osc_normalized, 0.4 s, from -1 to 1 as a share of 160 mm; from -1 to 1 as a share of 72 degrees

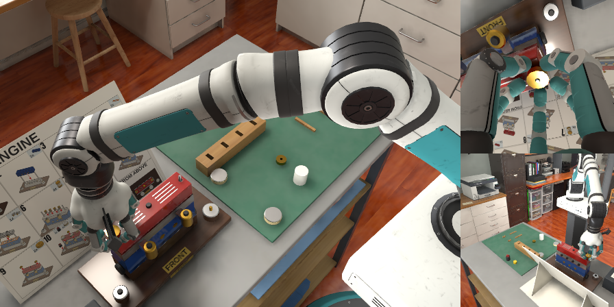R 506 476 186, 0 0 -100, 94 34 0, 33, tips 0 -25 146, 22 -11 146, 16 19 146, -11 22 146, -24 -5 146. Base. Camera 42 588 951, 47 -41 -78, -65 -76 1

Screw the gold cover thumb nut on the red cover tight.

[0.000, 0.000, 0.000, 0.000, 0.000, 0.000, 0.57, 0.000, 0.016, 0.000, -0.011, 0.016, 0.004, -0.012, -0.011, 0.004, -0.007, -0.018, -0.002, 0.012, -0.003, -0.001, 0.000, 0.000, 0.000]
